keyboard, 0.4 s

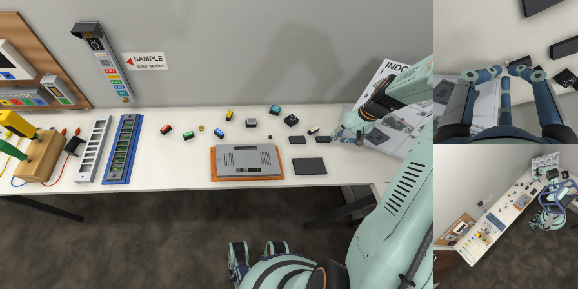R 474 619 411, -1 100 9, -63 -7 77, 13, tips 0 -16 146, 12 7 146, -12 7 145. Base. Camera 682, 0 85 52, 100 0 0

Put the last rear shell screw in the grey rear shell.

> a2 f1 w5 i8 q14 l1 z2
